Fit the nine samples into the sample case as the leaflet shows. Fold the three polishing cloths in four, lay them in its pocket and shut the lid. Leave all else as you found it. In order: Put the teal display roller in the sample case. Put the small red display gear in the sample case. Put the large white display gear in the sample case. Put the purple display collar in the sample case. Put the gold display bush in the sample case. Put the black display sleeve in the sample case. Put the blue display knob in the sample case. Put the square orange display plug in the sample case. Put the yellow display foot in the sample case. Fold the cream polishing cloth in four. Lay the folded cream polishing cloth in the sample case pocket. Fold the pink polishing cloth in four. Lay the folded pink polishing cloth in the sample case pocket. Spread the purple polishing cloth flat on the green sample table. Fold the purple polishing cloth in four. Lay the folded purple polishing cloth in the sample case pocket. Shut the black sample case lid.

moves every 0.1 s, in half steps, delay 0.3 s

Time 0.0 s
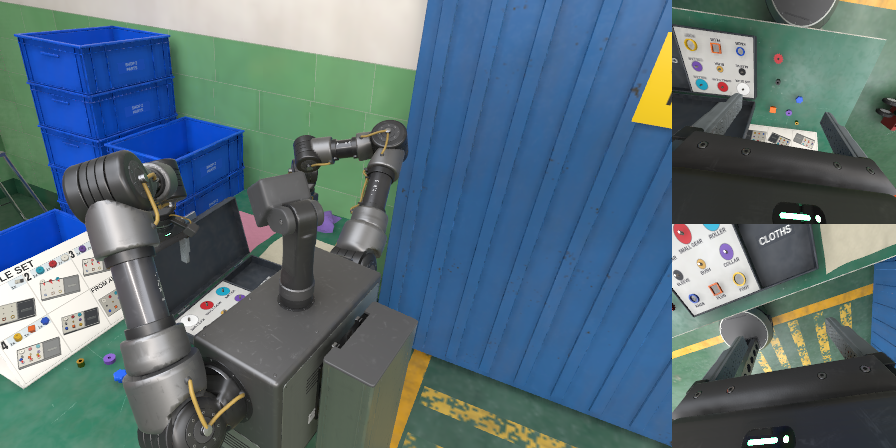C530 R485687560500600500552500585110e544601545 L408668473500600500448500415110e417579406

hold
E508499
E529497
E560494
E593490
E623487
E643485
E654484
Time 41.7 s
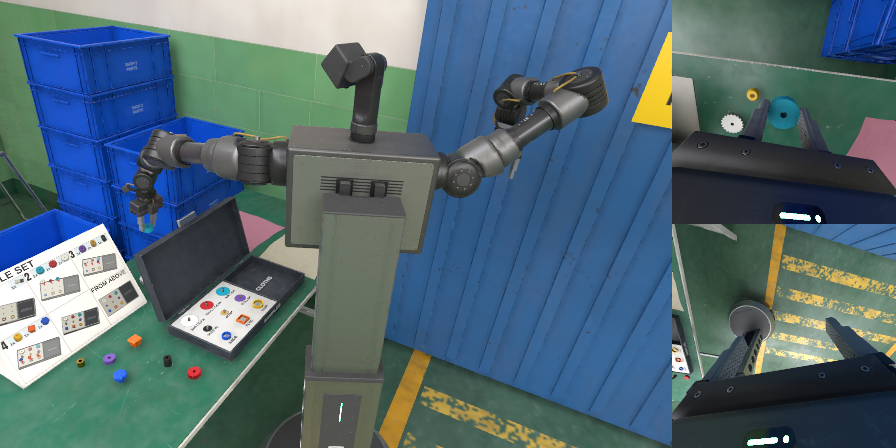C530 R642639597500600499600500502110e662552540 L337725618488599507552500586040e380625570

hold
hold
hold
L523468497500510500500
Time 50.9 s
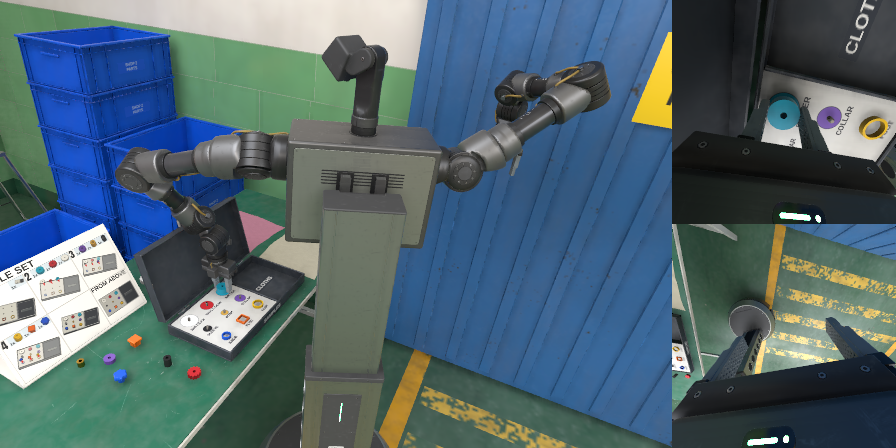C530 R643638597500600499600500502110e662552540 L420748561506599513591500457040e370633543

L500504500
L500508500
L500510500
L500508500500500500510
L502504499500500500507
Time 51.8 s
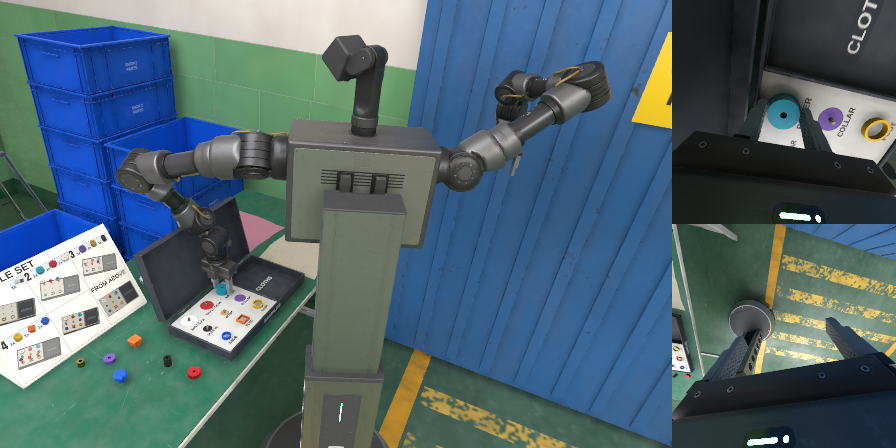C530 R643638597500600499600500502110e662552540 L420749561506599513590500457047e370634544

L500494500
hold
L500498500
hold
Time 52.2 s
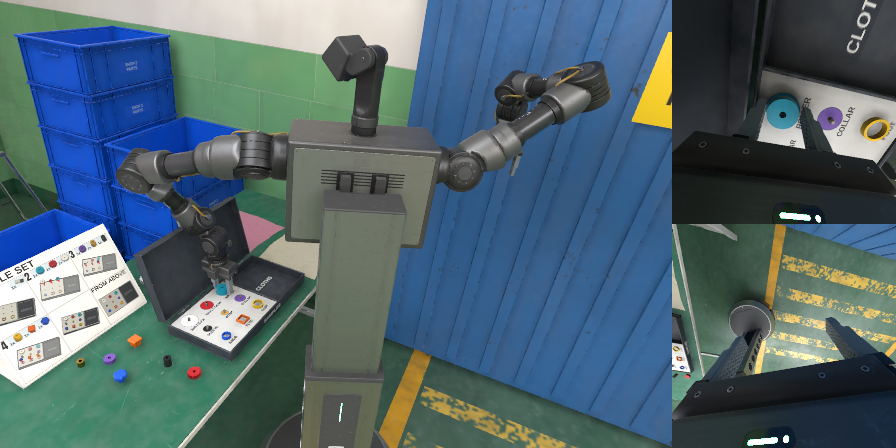C530 R643638597500600499600500502110e662552540 L420749561506599513590500457047e370634544

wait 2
L500500500500500500460
L500500500500500500460
L500500500500500500460
L500500500500500500490
L500500500500500500490
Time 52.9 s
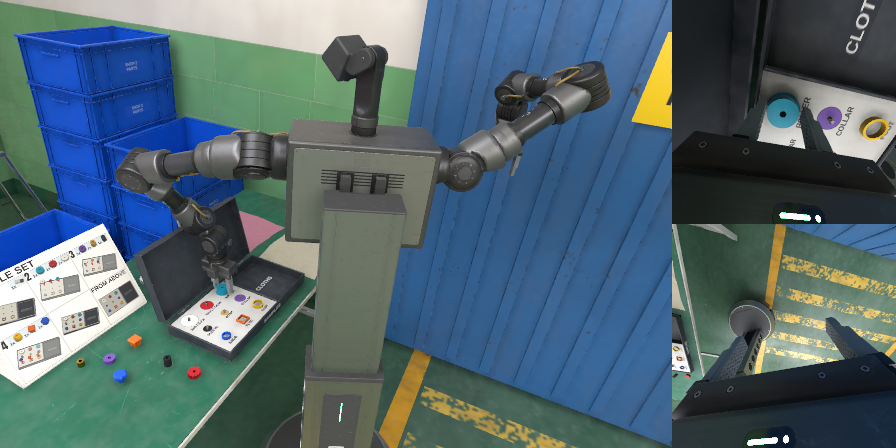C530 R643638597500600499600500502110e662552540 L420749561506599513590500457040e370634544

L500500500500500500490
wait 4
L500492500
L500486500
L500482500
L500484500
L500488500
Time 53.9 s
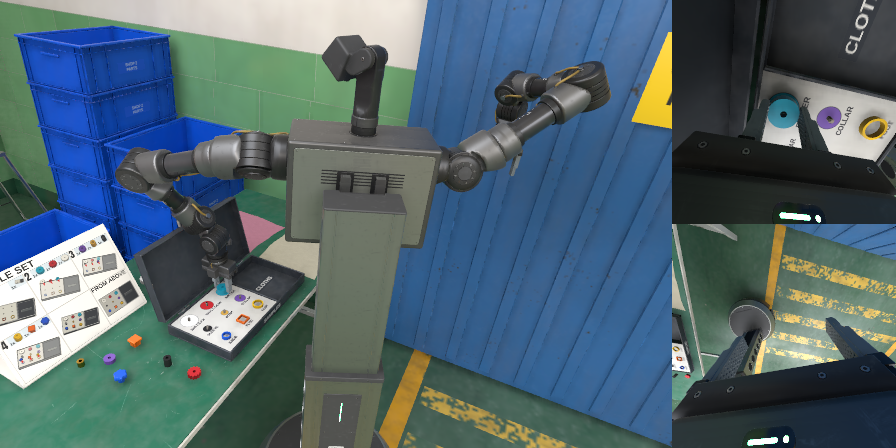C530 R643638597500600499600500502110e662552540 L420747561506599513591500457040e369633543

L500496500
L500504500
L500510500
L500510500
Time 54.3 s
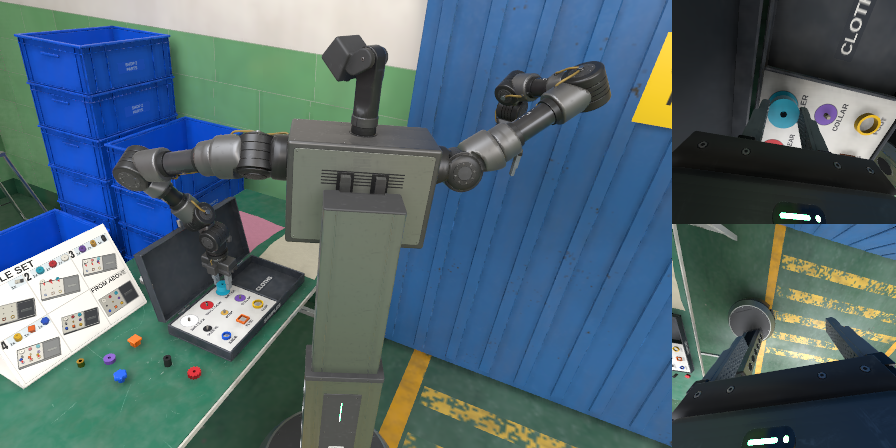C530 R643638597500600499600500502110e662552540 L420745561506599513590500457040e369632542

L500510500
L500508500
L500508500
L500508500
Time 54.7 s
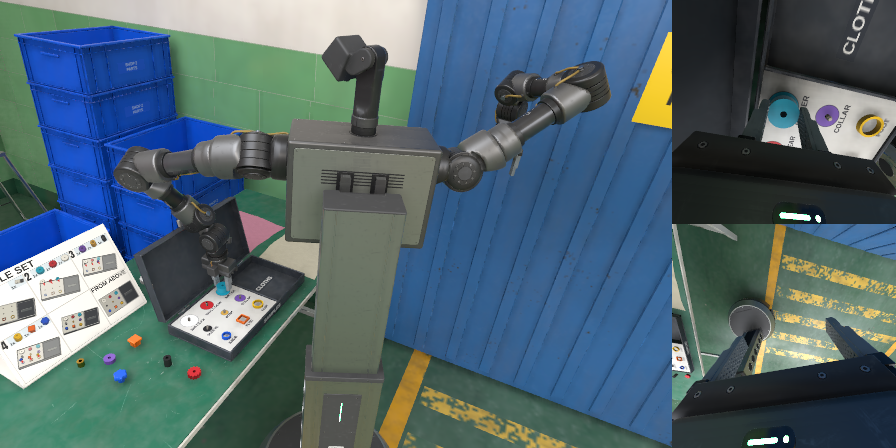C530 R643638597500600499600500502110e662552540 L420747561506599513591500457040e369633543

L500508500
L500508500
L500508500
L500512500
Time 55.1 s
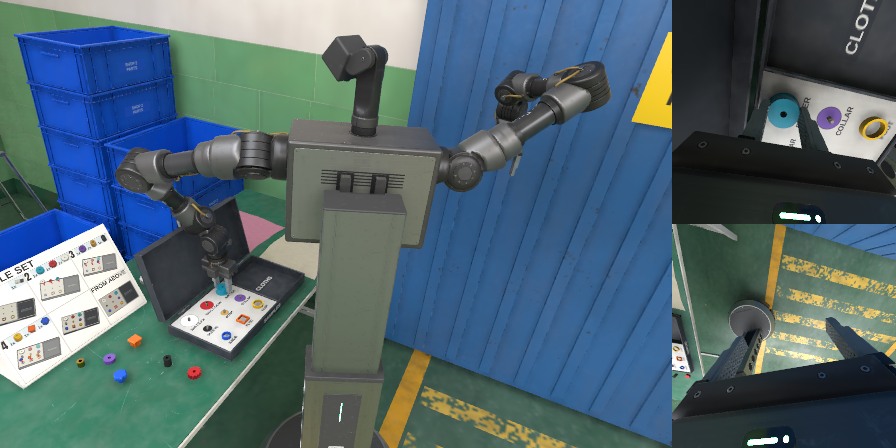C530 R643638597500600499600500502110e662552540 L420749561506599513590500457040e370634544

L500516500
L500520500
L500522500
hold
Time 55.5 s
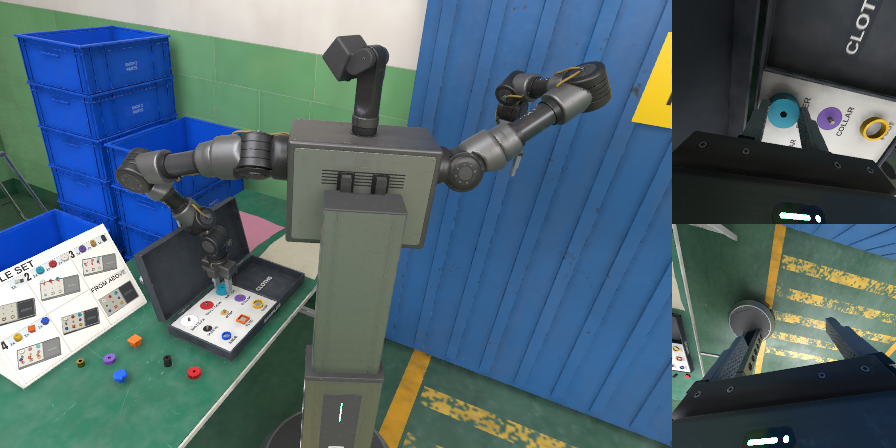C530 R643638597499600500600501502110e662552540 L420749561506599513590501457040e370634543

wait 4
L500516500
L500512500
L500506500
L500502500
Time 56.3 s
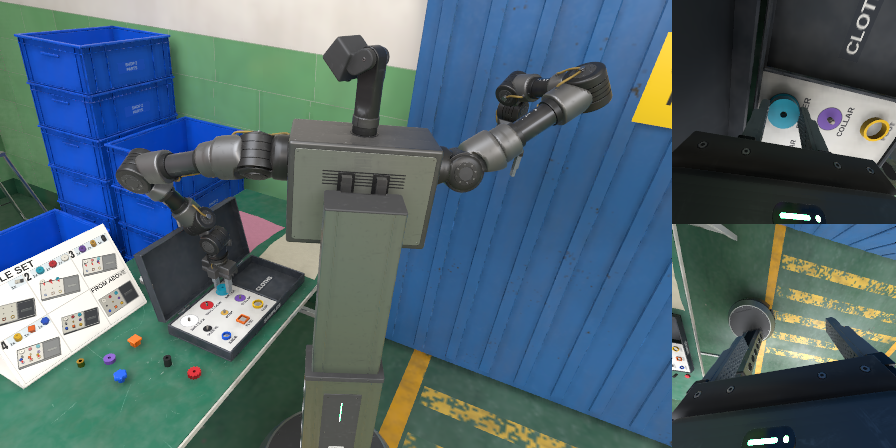C530 R643638597499600500600501502110e662552540 L420749561505599513591501458040e370634543

hold
hold
hold
L500502500500500500509
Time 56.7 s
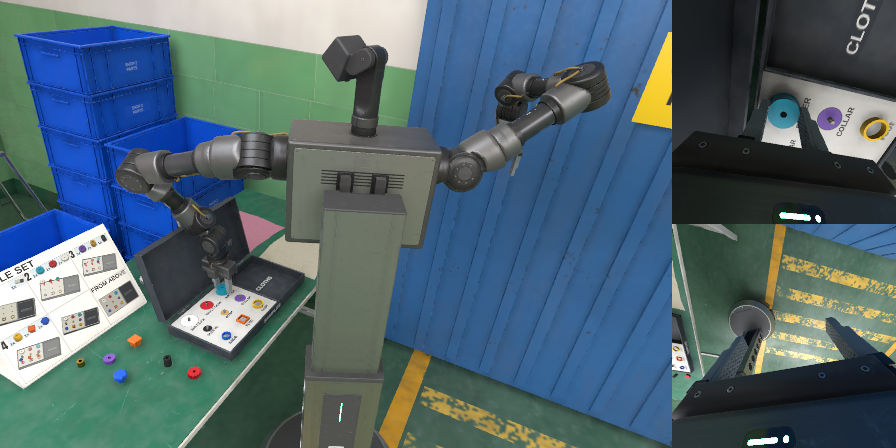C530 R643638597500600499600500502110e662552540 L420749561506599513590500457040e370634543

hold
L500502500499500498509
L500502500499500498509
L500502500500500500509
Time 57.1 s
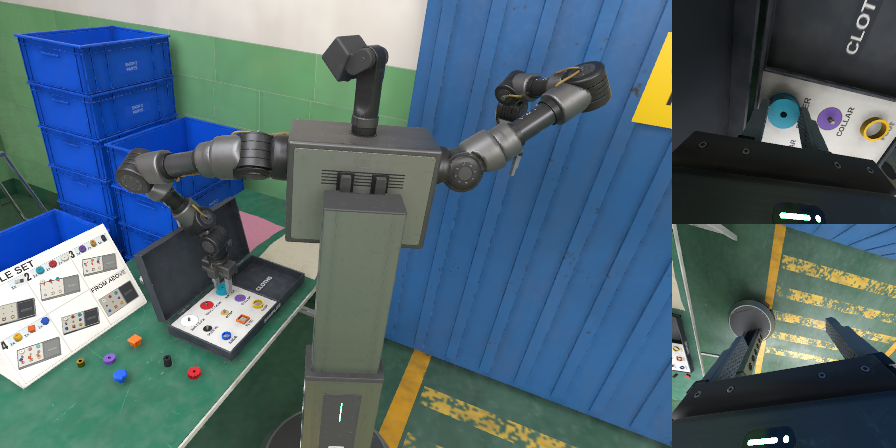C530 R643638597500600499600500502110e662552540 L420749561506599513590501457040e370634543

L500500500500500500509
hold
hold
L500498500
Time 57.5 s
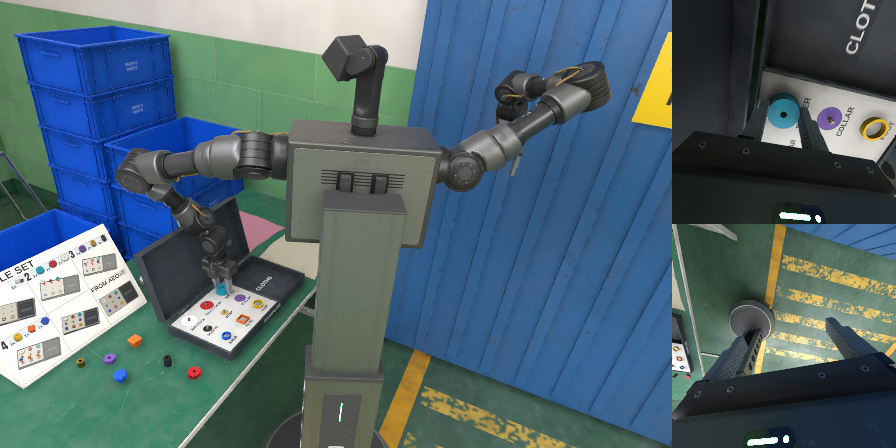C530 R643638597500600499600500502110e662552540 L420749561506599513590500457040e370634543

L500494500
L500492500
L499492498
L499494498
hold
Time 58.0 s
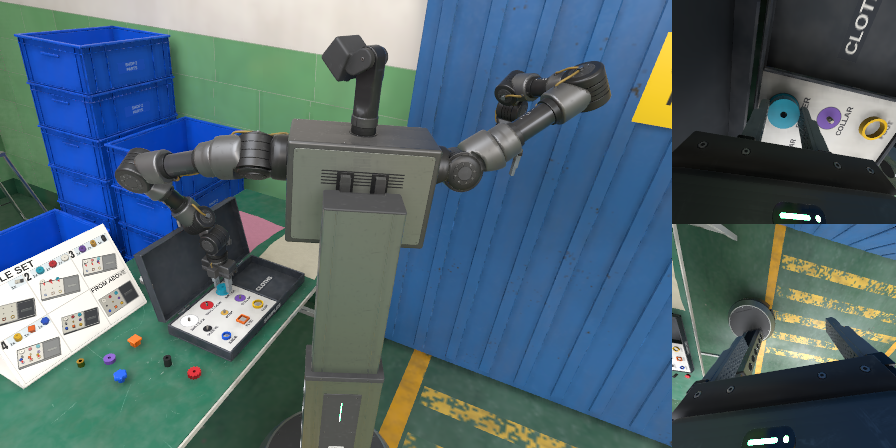C530 R643638597500600499600500502110e662552540 L420748561506599513590500457040e369633543

hold
hold
L502504499500500500490
L502508499
L500508500
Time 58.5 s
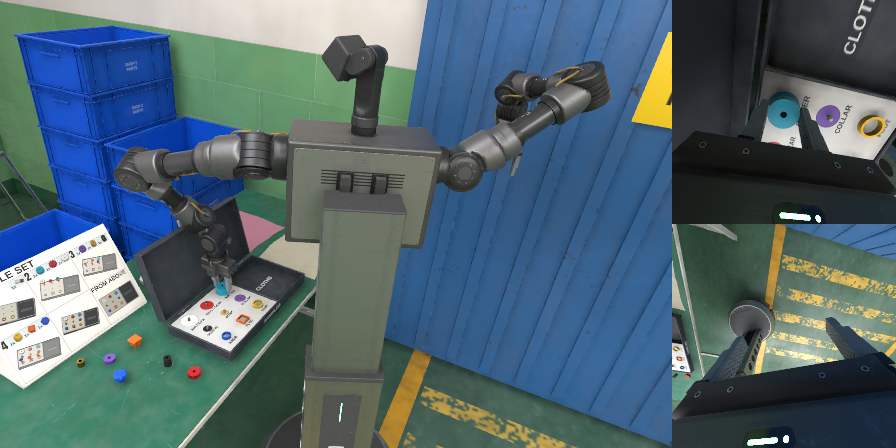C530 R643638597500600499600500502110e662552540 L420747561506599513590500457040e369633543

L500508500
L500508500
L500508500
hold
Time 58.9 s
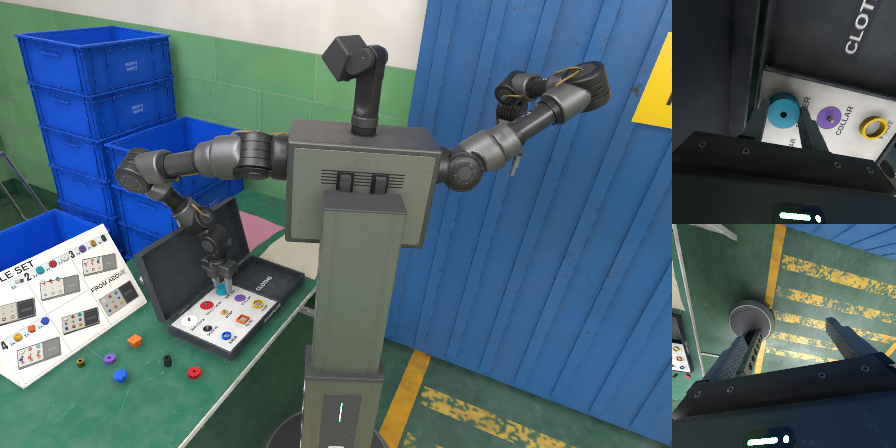C530 R643638597500600499600500502110e662552540 L420749561506599513590500457040e370634543

hold
L500504500
L500502500
hold
hold
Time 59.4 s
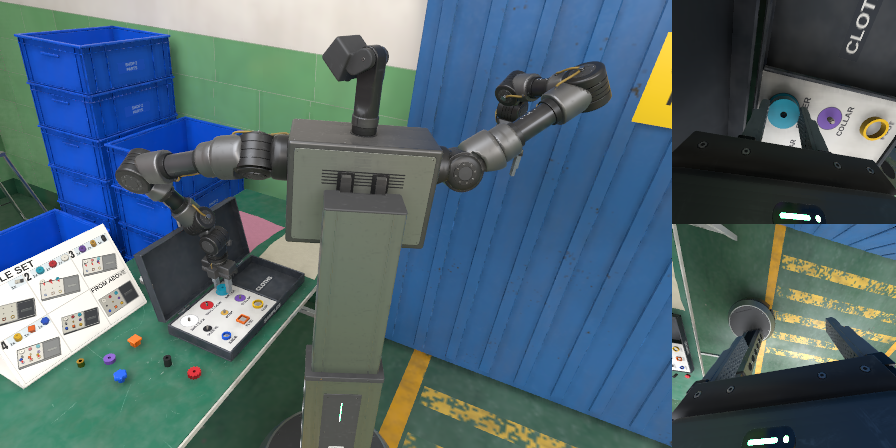C530 R643638597500600499600500502110e662552540 L420749561506599513590500457040e370634543

L500502500500500500517
hold
hold
hold
hold
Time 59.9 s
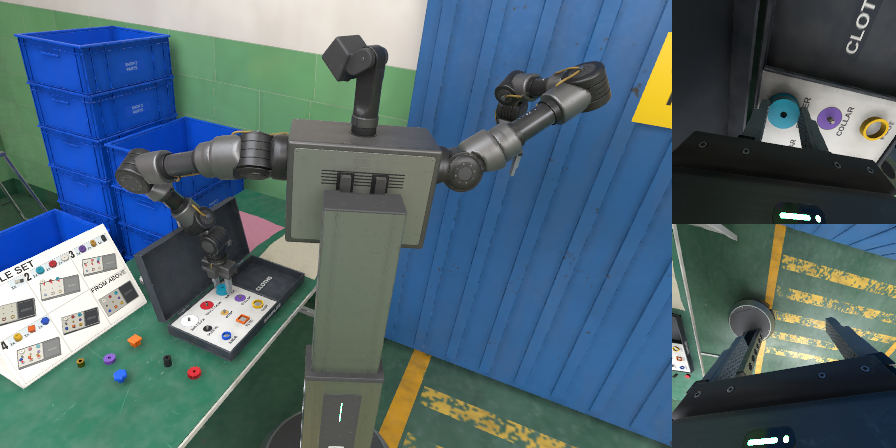C530 R643638597500600499600500502110e662552540 L420749561506599513590500457040e370634543

hold
L500496500
L500480500
L498458497500500500505e487468490
L493428482
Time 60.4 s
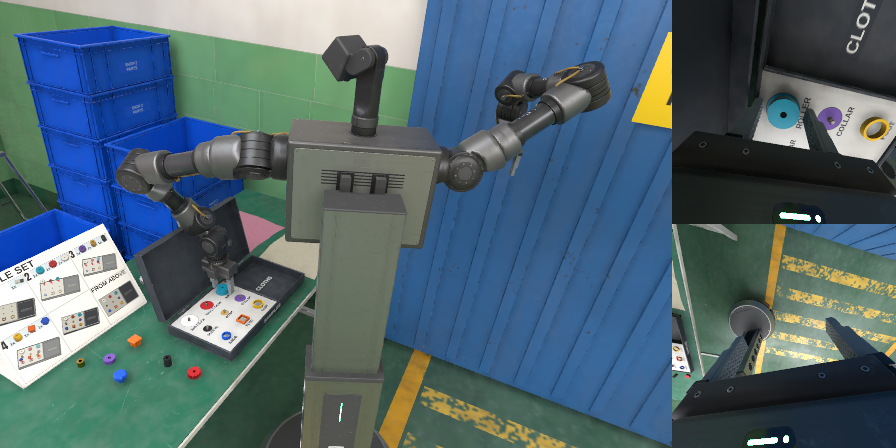C530 R643638597500600499600500502110e662552540 L420749561506599513590500457057e370634543

L491412466
L492434471
L496472485
hold
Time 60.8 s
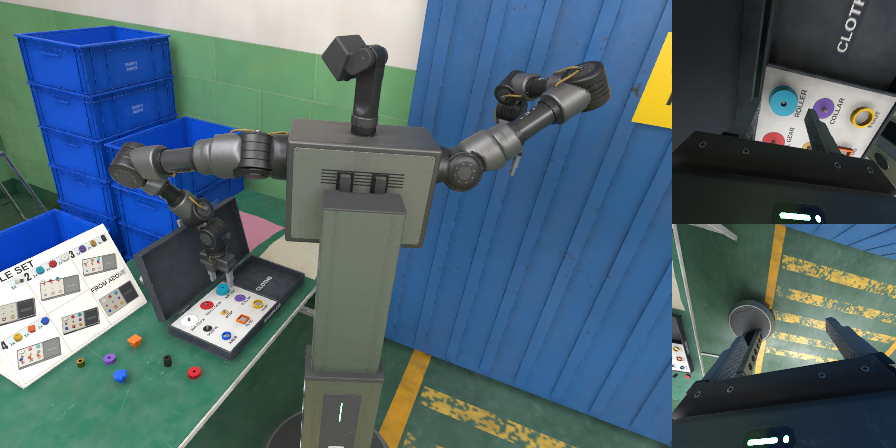C530 R643638597500600499600500502110e662552540 L419736557506599513590500457062e366625537

hold
hold
hold
hold
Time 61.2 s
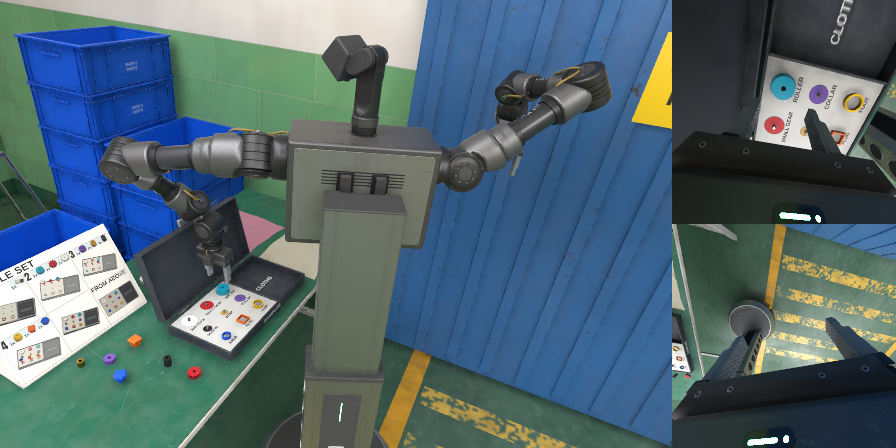C530 R643638597500600499600500502110e662552540 L418733556506599513590500457062e365623534

hold
hold
L495502465497498502500
L491504428492496503500
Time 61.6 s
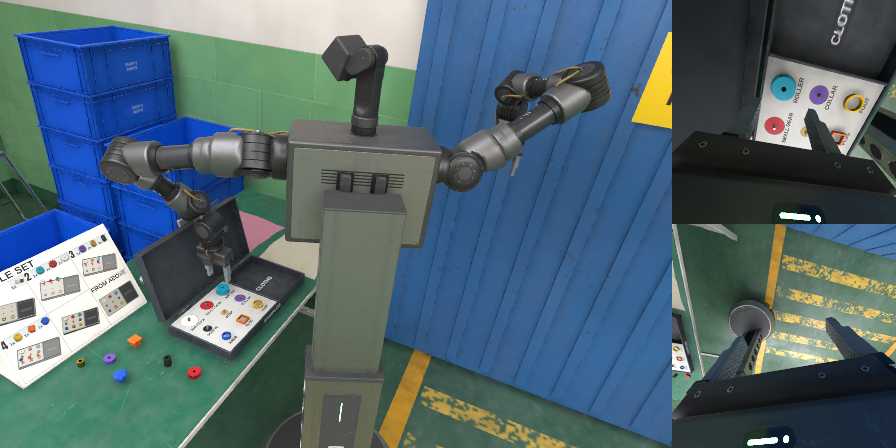C530 R643638597500600499600500502110e662552540 L418733556506599513590500457062e365623534

L488504405491496505500
L489504403492496503500
L487506403491496505500
L488506408491494505500
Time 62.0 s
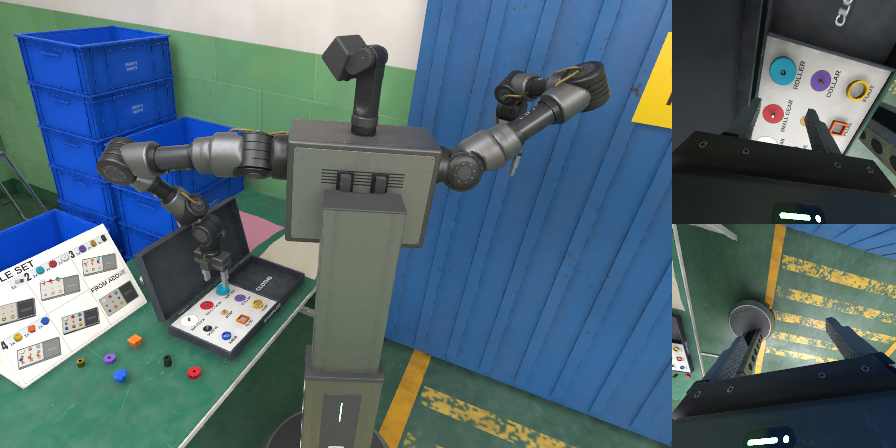C530 R643638597500600499600500502110e662552540 L417733545504600509591500459062e364622529

L489504409490496503500
L491506405491496502500
L497514403496494501500e502516470
L503522398498494501500e506536472
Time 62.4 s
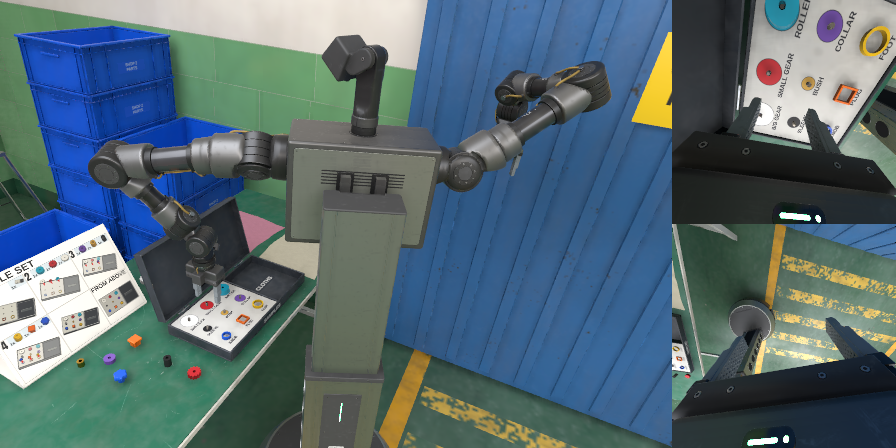C530 R643638597500600499600500502110e662552540 L415735525501600502593500462062e363621522

L506526395500494500500e512552470
L507528397500494500500e515560468
L508528394500494500500
L509528396501494502500
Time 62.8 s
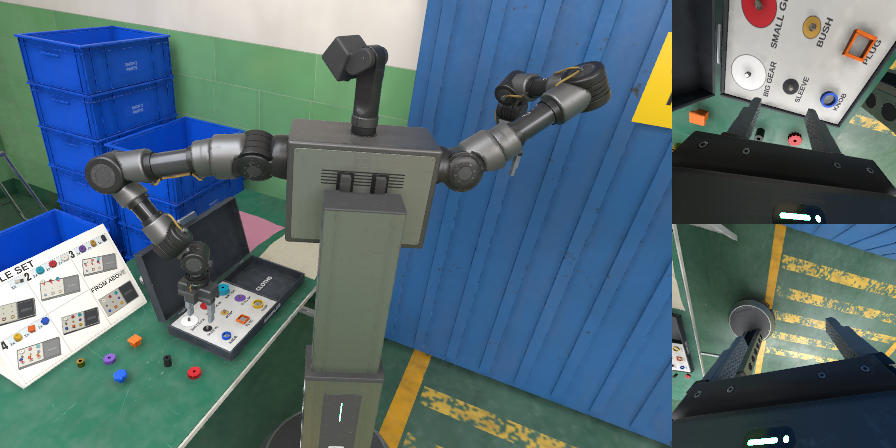C530 R643638597500600499600500502110e662552540 L415738505500600500594500466062e364627517

L510526397501494502500
L509526403500494500500e527554448
L506516437500496500500
hold
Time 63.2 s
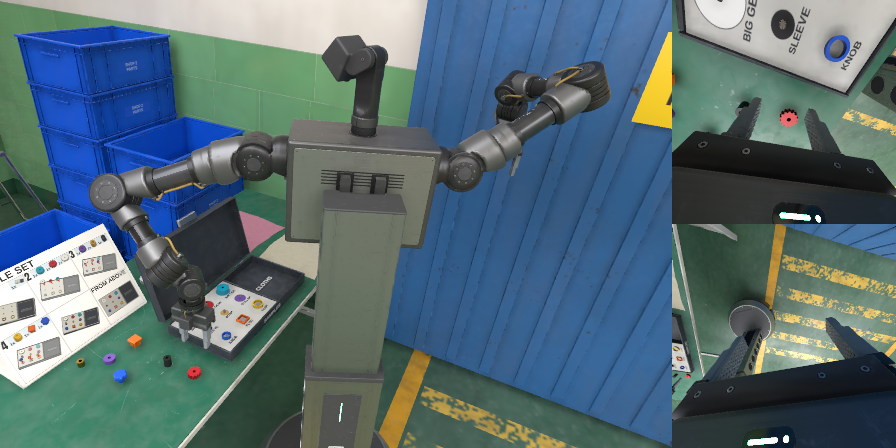C530 R643638597500600499600500502110e662552540 L416744484500600500595500470062e368640509

hold
hold
hold
hold
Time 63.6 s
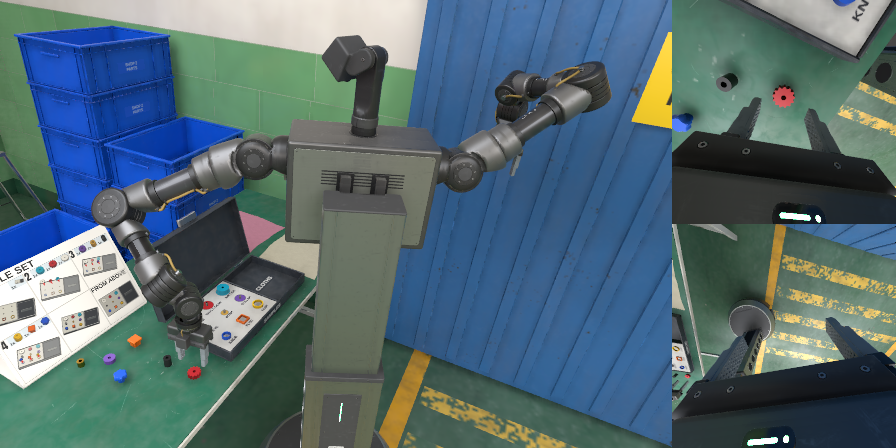C530 R643638597500600500600500502110e662552540 L417746476500600500596500471062e371644504

L499500498
L499502498
L499502498
hold
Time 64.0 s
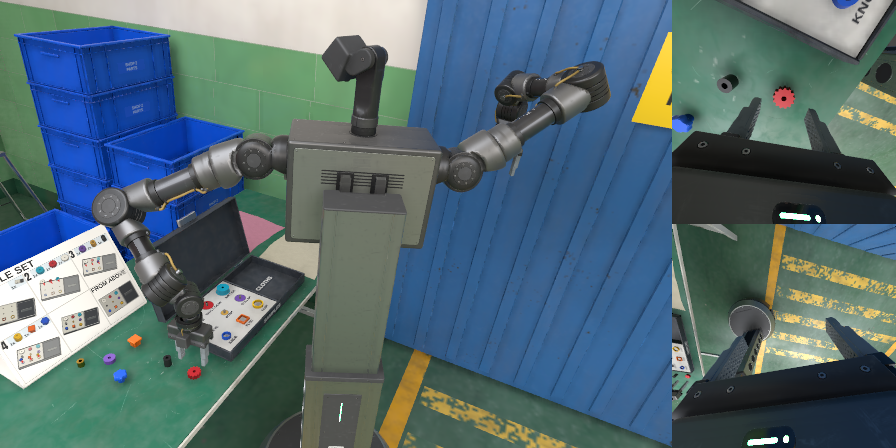C530 R643638597500600499600500502110e662552540 L417746476500600500596500471062e371644504

hold
hold
hold
L500530500500498500493
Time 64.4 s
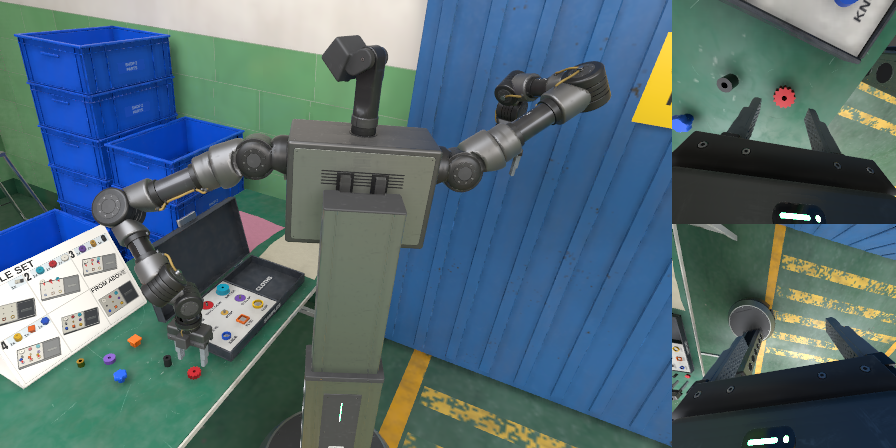C530 R643638597500600499600500502110e662552540 L417746476500600500596500471062e371644504

L500560503
L501566504
L498546501500500500500
L500524500
hold
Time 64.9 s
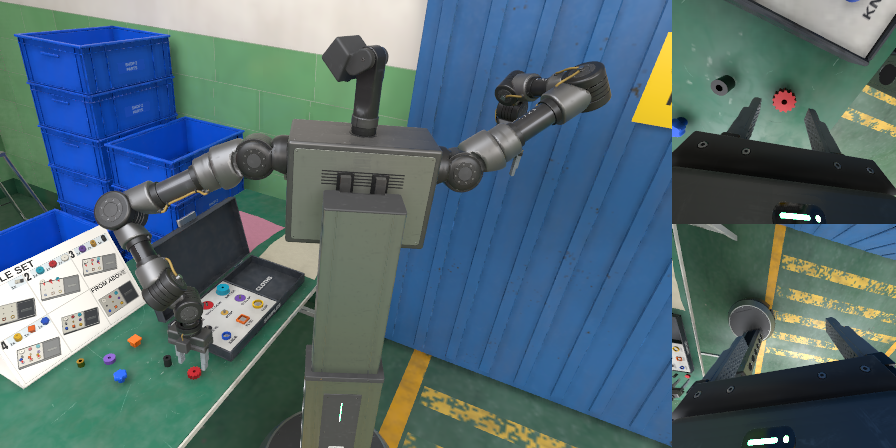C530 R643638597500600499600500502110e662552540 L417754476500600500596500472055e373649505

L502500499
R500500500 L500500500500500500460
L500500500500500500460
L500500500500500500460
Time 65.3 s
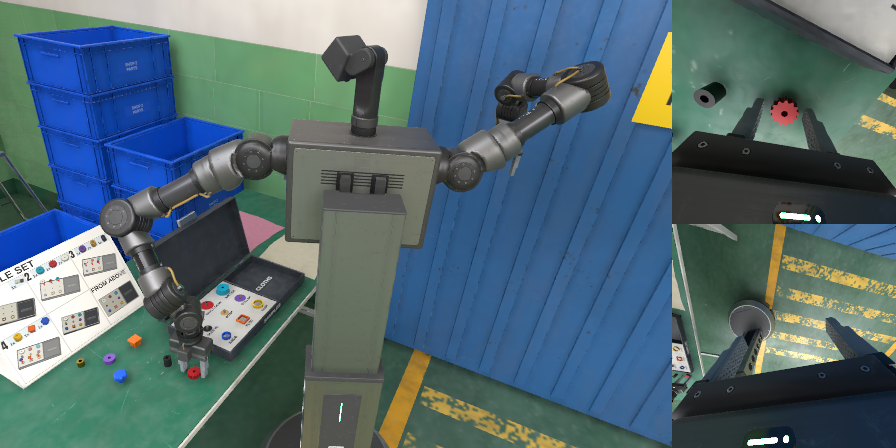C530 R643638597500600499600500502110e662552540 L417758476500600500596500472055e374651505

L500500500500500500460
L500500500500500500463
hold
hold
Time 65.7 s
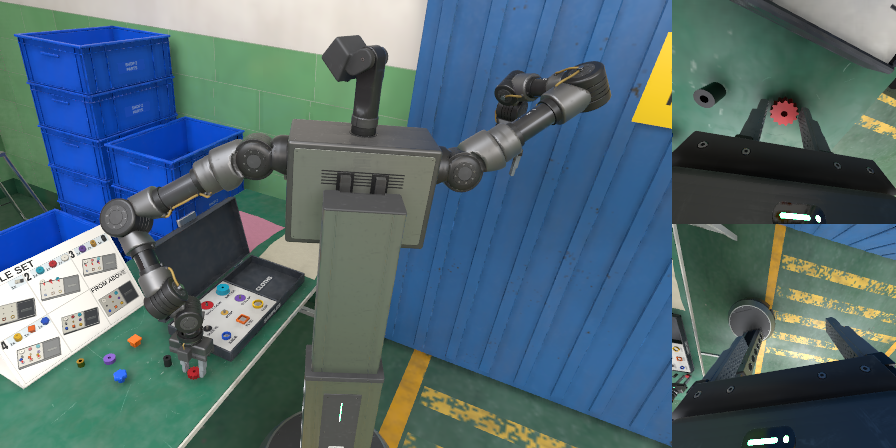C530 R643638597500600499600500502110e662552540 L417758476500600500596500472037e374651505

hold
L499468508500502500500
L501438517500504500500
L501420520500504500500
L500426528502504499500
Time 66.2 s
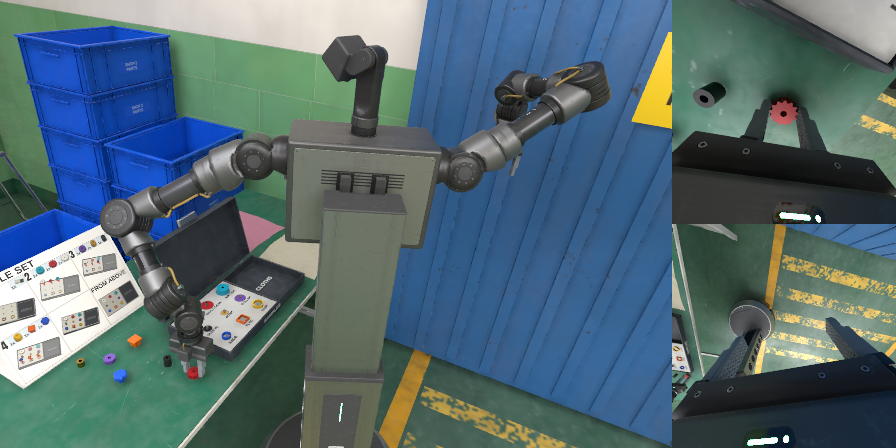C530 R643638597500600499600500502110e662552540 L417757477500600500596500472037e373650505

L496448557502506499500
L491476589500508500500
L488492607500510500500
L486494614500510500500
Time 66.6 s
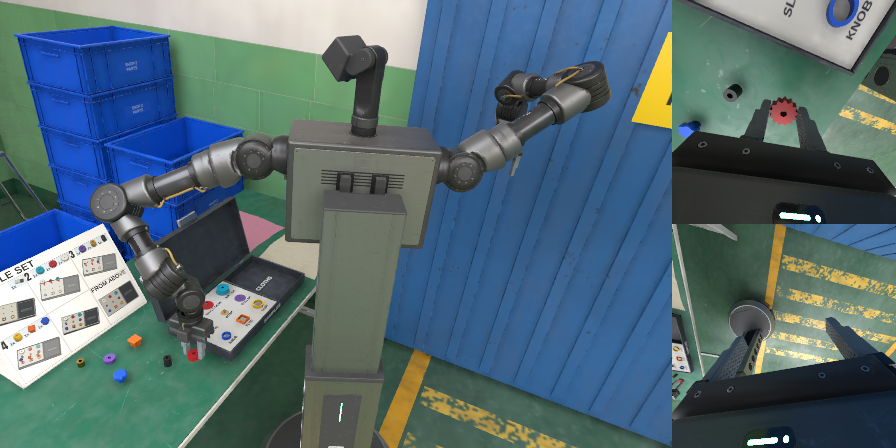C530 R643638597500600500600500502110e662552540 L417742483500600500595500468037e368639507

L486494611499508498500
L486494611499508498500
L486494608500508500500
L488494607500508500500
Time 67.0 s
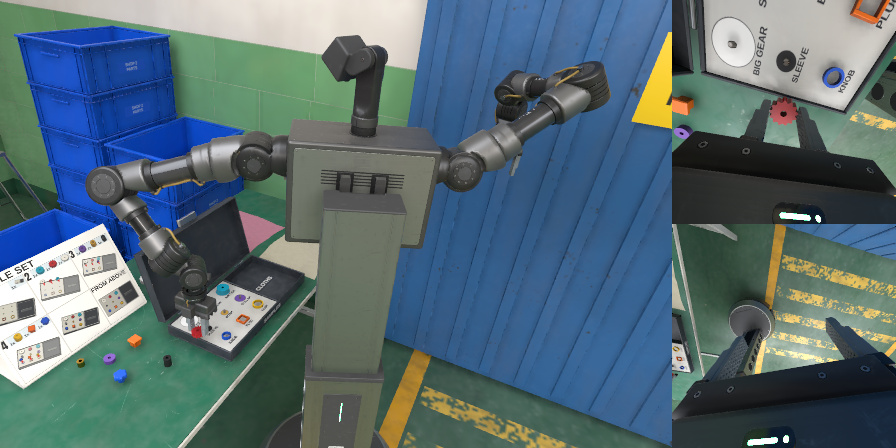C530 R642638597500600499600500502110e662552540 L414741505500600500593500462037e364629515

L489500598
L492506586
L494510579e507516541
L493512572
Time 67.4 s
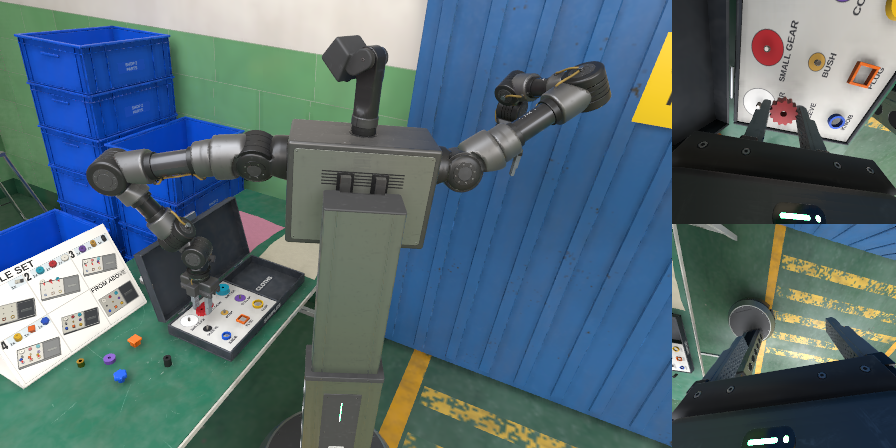C530 R643638597500600499600500502110e662552540 L412740524500600501591500458037e363625519

L497520548
L499524518
L501518502
hold
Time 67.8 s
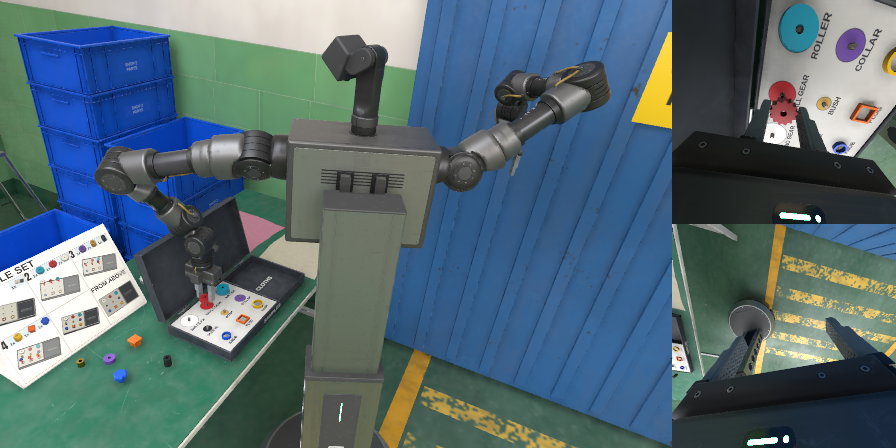C530 R643638597500600499600500502110e662552540 L411743541500600500591500458037e365628528

hold
hold
hold
hold
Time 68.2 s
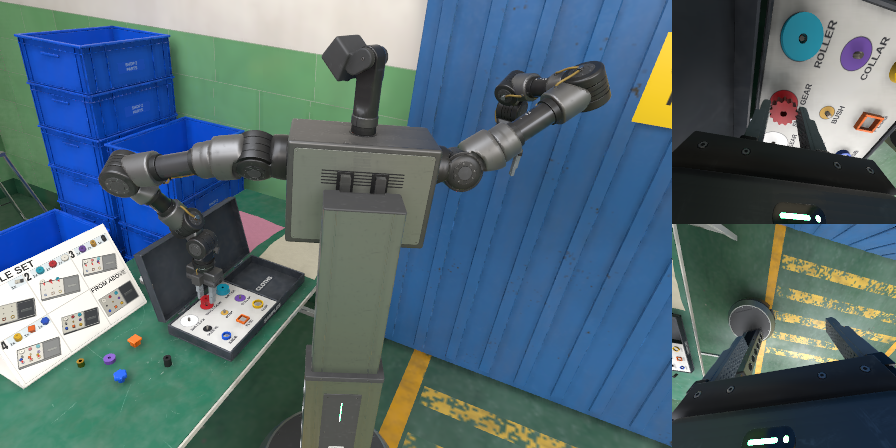C530 R643638597500600499600500502110e662552540 L411745541500600500591500458037e365630529

L500502500
L500506500
L500508500
L500508500
L500508500
